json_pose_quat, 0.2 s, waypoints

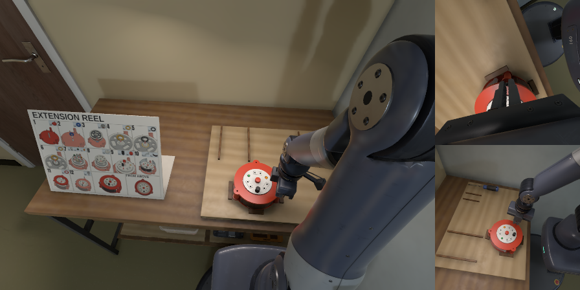R 337 -20 883, 1 -1 -100, -98 20 -1, 8. Base. Camera 16 159 1511, 62 4 -78, 7 -100 0
{"arm": {"position": [0.337, -0.020, 0.883], "rotation": [0.001, -0.631, 0.776, -0.004], "gripper": 0.008}, "base": [0.000, 0.000, 0.000]}

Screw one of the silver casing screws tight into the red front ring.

{"arm": {"rotation": [0.002, -0.413, 0.911, -0.001], "gripper": 0.000}}
